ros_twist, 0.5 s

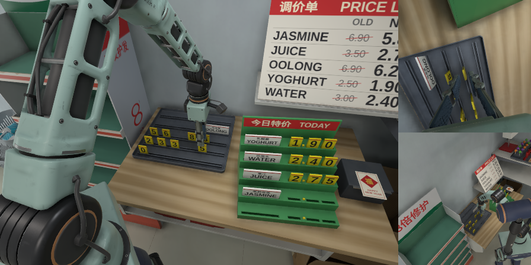R 446 272 89, 0 0 -100, -72 -69 0, 26. Base. Camera 155 -230 658, 36 64 -68, 85 -53 -5

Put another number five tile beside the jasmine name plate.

twist: {linear: {x: 0.000, y: 0.001, z: -0.006}, angular: {x: 0.00, y: 0.00, z: 0.00}}
gripper: {position: 0.026}
cmd_vel: {linear: {x: 0.000, y: 0.000}, angular: {z: 0.000}}
